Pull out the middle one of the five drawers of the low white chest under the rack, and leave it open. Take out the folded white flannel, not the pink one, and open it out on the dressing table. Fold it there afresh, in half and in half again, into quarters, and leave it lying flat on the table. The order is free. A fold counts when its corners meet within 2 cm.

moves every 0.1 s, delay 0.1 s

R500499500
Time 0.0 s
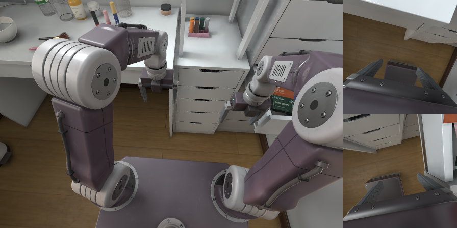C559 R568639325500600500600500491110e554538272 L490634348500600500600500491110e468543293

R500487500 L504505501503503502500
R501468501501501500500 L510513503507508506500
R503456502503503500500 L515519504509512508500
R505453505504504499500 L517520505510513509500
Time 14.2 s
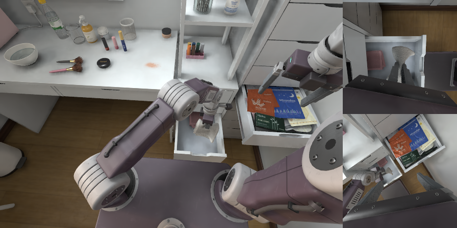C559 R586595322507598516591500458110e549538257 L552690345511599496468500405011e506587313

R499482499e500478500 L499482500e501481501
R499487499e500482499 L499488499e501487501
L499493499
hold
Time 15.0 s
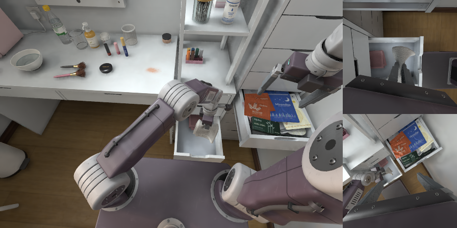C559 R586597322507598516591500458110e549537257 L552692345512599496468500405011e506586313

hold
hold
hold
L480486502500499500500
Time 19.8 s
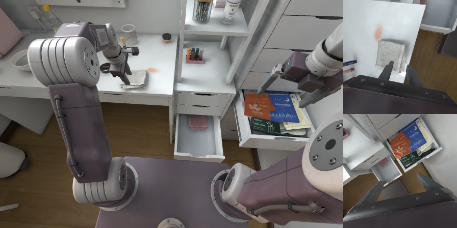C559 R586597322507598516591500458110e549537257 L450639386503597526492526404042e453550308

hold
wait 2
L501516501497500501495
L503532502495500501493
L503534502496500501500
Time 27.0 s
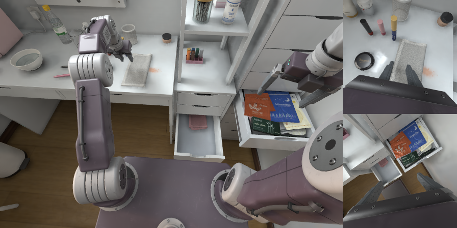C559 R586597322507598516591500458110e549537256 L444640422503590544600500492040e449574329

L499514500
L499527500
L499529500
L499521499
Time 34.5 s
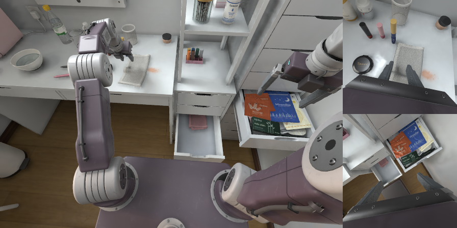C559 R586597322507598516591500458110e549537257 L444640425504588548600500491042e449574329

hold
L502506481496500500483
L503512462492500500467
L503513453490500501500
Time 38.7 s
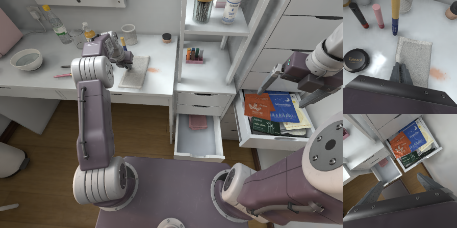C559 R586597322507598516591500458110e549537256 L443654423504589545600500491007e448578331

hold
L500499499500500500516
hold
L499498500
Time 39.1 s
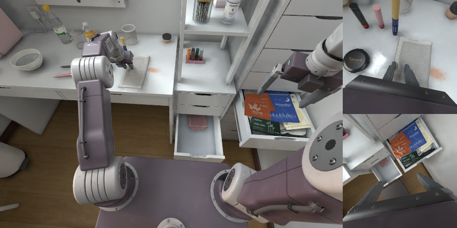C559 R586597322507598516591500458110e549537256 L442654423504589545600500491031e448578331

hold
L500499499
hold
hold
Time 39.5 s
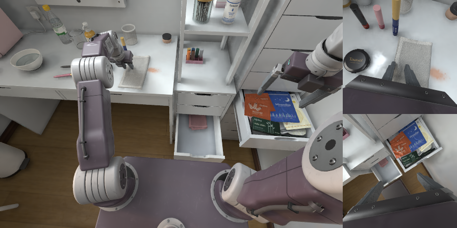C559 R586597322507598516591500458110e549537256 L442653423504589545600500491031e448578331

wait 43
L500499499500500500515
hold
hold
hold
L501494499500500500524
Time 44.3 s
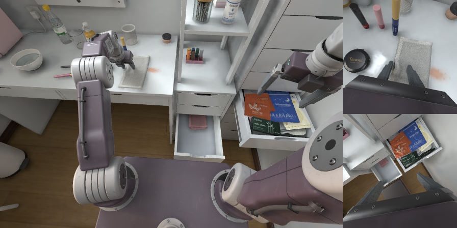C559 R586597322507598516591500458110e549537256 L442653423504589545600500491046e448578331

L503486499
L504484499
hold
L501497499
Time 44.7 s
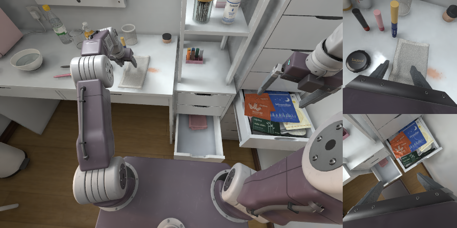C559 R586597322507598516591500458110e549537256 L443649423504589545600500491070e449576330

hold
hold
L496499484503500500484
L493499469506500500471
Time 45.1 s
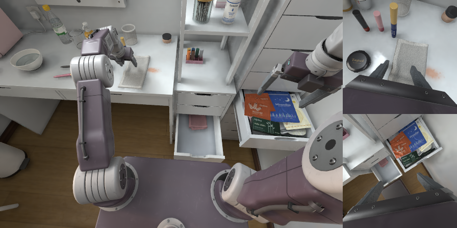C559 R586597322507598516591500458110e549537256 L444649423504589545600500491070e449576330

L492500463506500499500
L493505467505500499500
L495511480
L498514491500500500489
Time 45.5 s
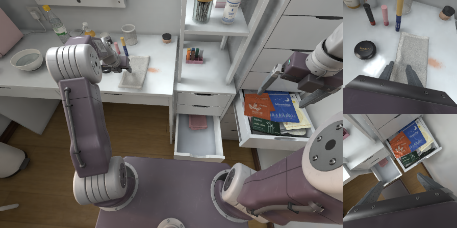C559 R586596322507598516591500458110e549537257 L440650410505585553600500491041e447561320

L500510497
L502504499500500500490
hold
L503499499500500500490
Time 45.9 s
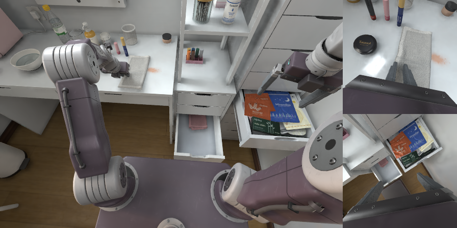C559 R586597322507598516591500458110e549537256 L440654408505585553600500491020e447561319

L503499499
L502499499500500500495
L502499499500500500495
L502499499
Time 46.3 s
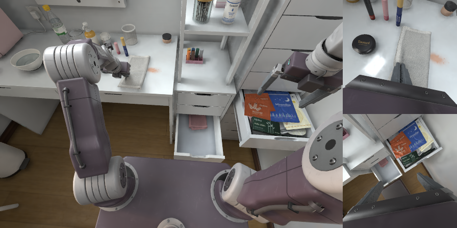C559 R586597322507598516591500458110e549537257 L441654408505585553600500491004e447561319

L502500499
hold
hold
L500499499
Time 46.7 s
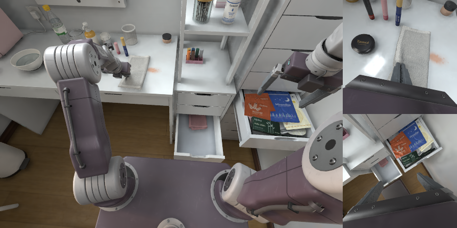C559 R586597322507598516591500458110e549537257 L442654408505585553600500491004e447561319

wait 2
L504491499
L507483499
L509478499
L508480499
L505487499
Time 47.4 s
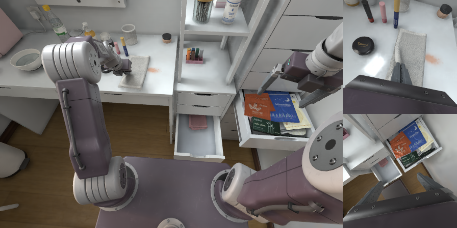C559 R586597322507598516591500458110e549537257 L444648408505585553600500491004e449558317

L502495499
hold
hold
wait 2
L514488498
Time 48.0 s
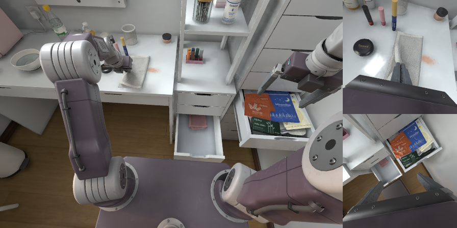C559 R586597322507598516591500458110e549537257 L445645408505585553600500491004e450557316

L529477497
L539475496
L542481496
L545490496499500499500
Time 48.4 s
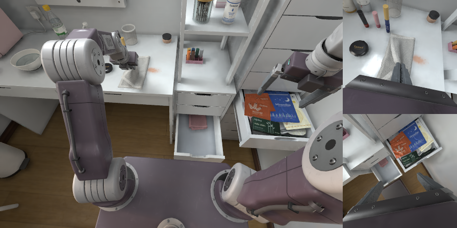C559 R586597322507598516591500458110e549537257 L455638407505585553600500491004e455554313

L547498497
L546508497498501497500
L544517496497501495500
L539523496496500495500
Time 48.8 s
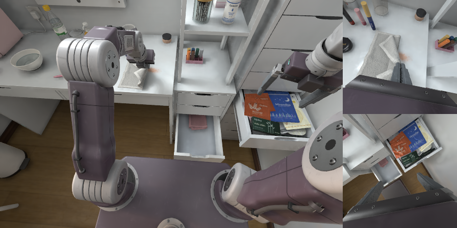C559 R586597322507598516591500458110e549537257 L474637405506585552600499491004e463554312

L533524497497500495500
L528525498497500496500
L523524498498501496515
L514515498
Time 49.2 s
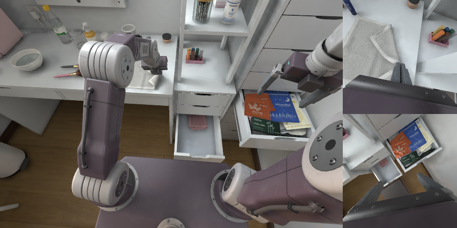C559 R586597322507598516591500458110e549537257 L489648404511588547599492492004e468559317

L504503498500500499534
L500497499
L498494499
L493481500
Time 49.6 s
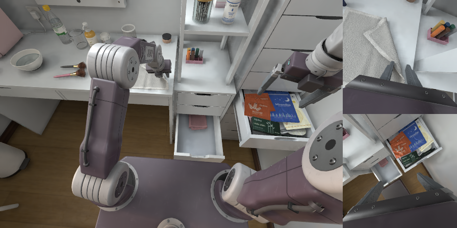C559 R586597322507598516591500458110e549537257 L493651404513588546599490491037e470561318

L485468502499500500488
L475470508498500502500
L467479514497500504475
L463487518496501505500
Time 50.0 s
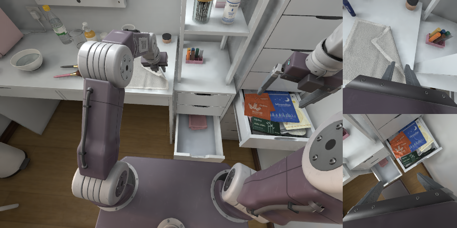C559 R586597322507598516591500458110e549537257 L487642406512588545599491491025e467558317

L461490519496500505487
L460491519496500505500
L463491518496500505500
L477494511
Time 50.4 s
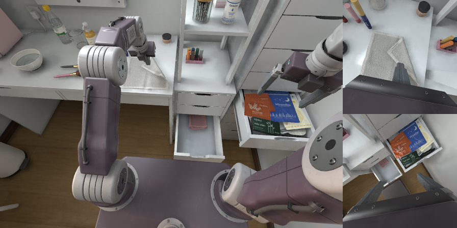C559 R586597322507598516591500458110e549537256 L471637413506592539600497491000e461566324

L491497503
hold
hold
hold
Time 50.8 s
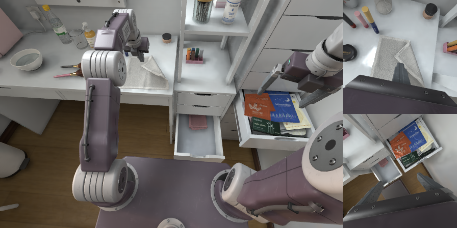C559 R586597322507598516591500458110e549537256 L465636416504593537600500491000e459570327

L490511508503500500500
L479522515507500500500
L474527518509500500500
L475526517509500499500
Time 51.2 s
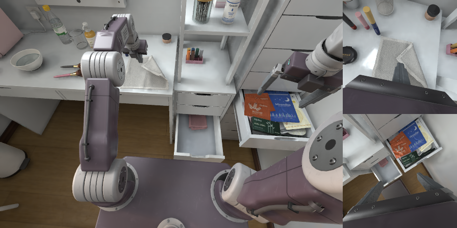C559 R586597322507598516591500458110e549537257 L461640420504591541600500491000e457572328

L482527511507500499500
L493525507505500500500
L515516510507503499500
L534505516510506498500
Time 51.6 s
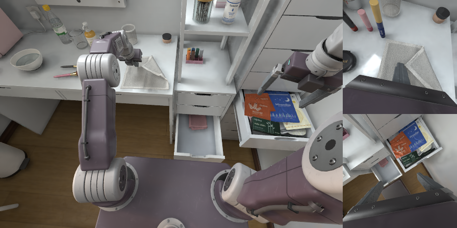C559 R586597322507598516591500458110e549537256 L454652425505587550600500491000e454575330

L543499519512508498500
L545498520512508497500
L545498519512508497500
L545497519513508497500
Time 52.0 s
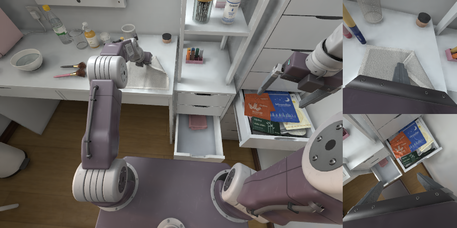C559 R586597322507598516591500458110e549537256 L470654432513578561598499481000e459578331

L546497519513508497500
L544495519513508497500
L534487515511507497500
L520478508509506498510
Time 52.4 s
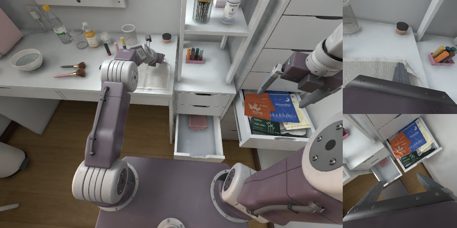C559 R586597322507598516591500458110e549537256 L489653440523566572595500470000e465583333

L496470497503503499507
L473469487497499500511
L457478480491495501500
L449490477487493503515
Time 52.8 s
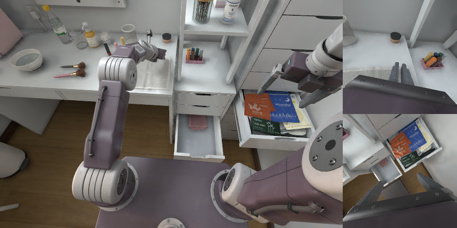C559 R586597322507598516591500458110e549537256 L489643440527562574594500466004e464577330

L444496476484492504500
L443498476483491504508
L443498475483490504500
L444497474484490504507
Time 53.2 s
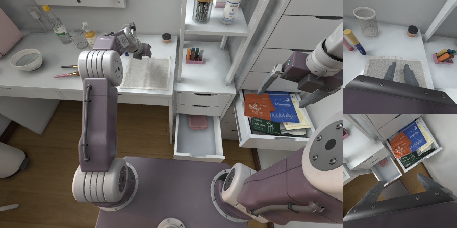C559 R586597322507598516591500458110e549537257 L467640431517576562597498476027e456570327

L444497474484491504500
L447497475484491504500
L465498483489494503500
hold
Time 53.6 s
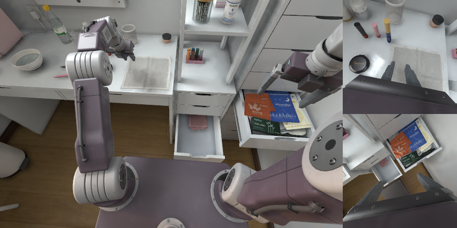C559 R586597322507598516591500458110e549537257 L445639422506589545599499488034e449572328

L497500497
hold
L499499499500499500500
hold
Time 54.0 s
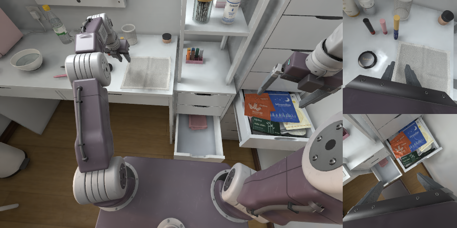C559 R586597322507598516591500458110e549537256 L441639420504591542600500491034e448573328

hold
L497515497501499500500
L495530494502498500500
L495533494501498500500
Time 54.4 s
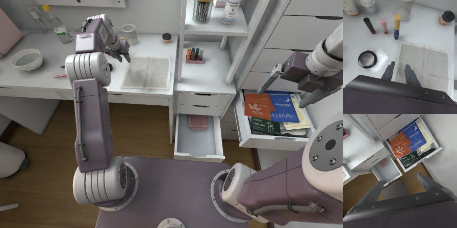C559 R586597322507598516591500458110e549537256 L441641420504591542600500492034e448573328

L497526495501498500500
L498521497
L499517498500500500492
L501509499500500500500
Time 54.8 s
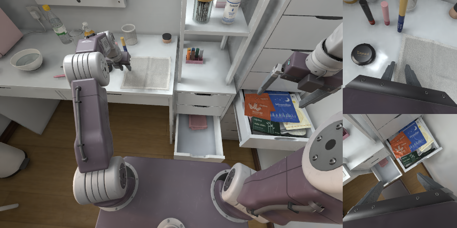C559 R586597322507598516591500458110e549537256 L439653418503590544600500494034e447573328

L503502499500500500483
L504501499
L504501499500500500493
L505501499
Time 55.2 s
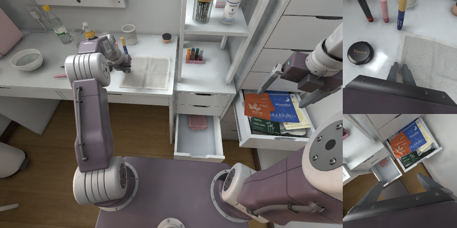C559 R586597322507598516591500458110e549537257 L440655418503590544600500494017e447574329

L505501499500500500495
L505501499499500500495
L505500499
L507493499
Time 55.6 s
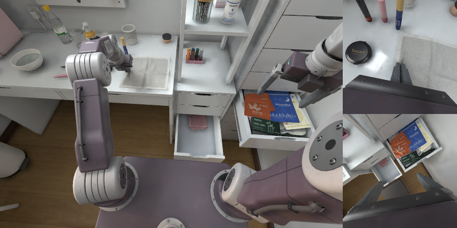C559 R586597322507598516591500458110e549537257 L442655418502590544600500495004e448573329

L508484499
L509477499501500500490
L508478498
L505485499
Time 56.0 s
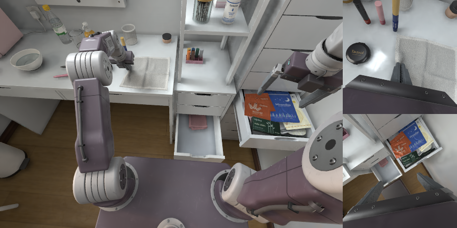C559 R586597322507598516591500458110e549537256 L445650418502590544600500495004e450571327

hold
hold
hold
hold
